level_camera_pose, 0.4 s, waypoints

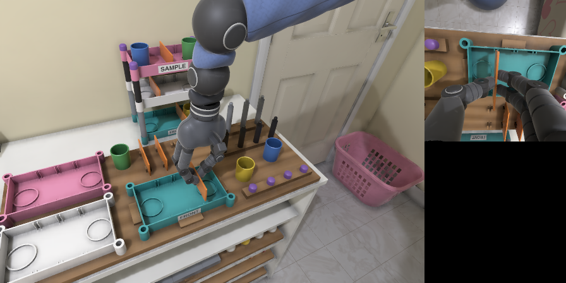R -10 477 428, -6 100 -2, -90 -6 -44, 0, tips 0 -10 175, 15 10 178, -15 10 178. Base. Camera 577, 4 66 75, 100 -6 0
R498619357494600498410494456000t500500500i500500500m500500500 B500500500

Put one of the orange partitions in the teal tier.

R498620357494600498410494456000t500524487i500478490m500478490
